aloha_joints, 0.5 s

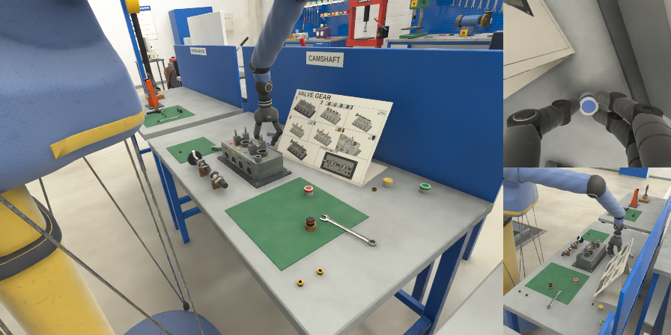R joints 88 9 -128 76 -53 6 28, 820 -1 29, 0 0 -100, -68 73 -1, 18, tips 0 -21 176, 15 19 178, -15 19 178. Torso joints 883. Camera -130 -714 539, 66 58 -47, 62 -78 -10
[1.536, 0.152, -2.228, 1.334, -0.918, 0.100, 0.482, 0.12, 0.000, -0.021, 0.176, 0.015, 0.019, 0.178, -0.015, 0.019, 0.178, 0.883]

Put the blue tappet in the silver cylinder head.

[1.555, 0.162, -2.217, 1.361, -0.931, 0.099, 0.491, 0.02, 0.000, 0.000, 0.167, 0.015, 0.002, 0.171, -0.015, 0.002, 0.172, 0.884]
